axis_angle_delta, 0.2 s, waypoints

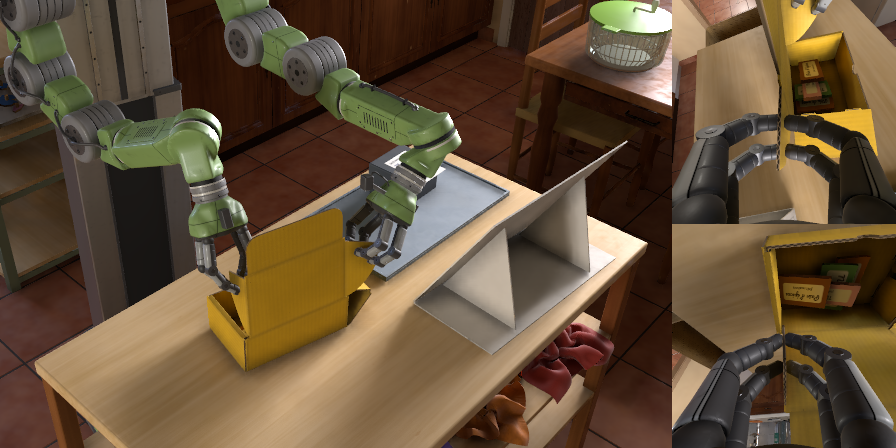R 609 -99 159, 46 -1 -89, 6 100 2, 0, tips 17 -6 146, 18 7 146, -18 7 147, -18 -7 146. L 663 122 152, 9 -67 -73, -98 8 -20, 0, tips 18 6 130, 18 -9 130, -18 -7 131, -18 8 131. Base. Camera 1579 -599 1068, -66 48 -59, 57 82 3

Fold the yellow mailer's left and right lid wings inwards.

right position: 1.0 0.0 0.6; rotation: -0.01 1.00 0.01 6.8; thumb: 0.0 1.2 -0.6; index: 0.1 -1.7 -0.9; middle: 0.1 -1.1 -0.4; ring: 0.1 1.0 -0.4
left position: 0.1 0.0 -0.1; rotation: -0.08 0.36 0.93 15.0; gripper: 0.0; thumb: 0.0 -0.3 -0.1; index: 0.0 0.8 -0.3; middle: 0.0 1.0 -0.6; ring: 0.0 -1.3 -0.8
base: 0.0 0.0 0.0
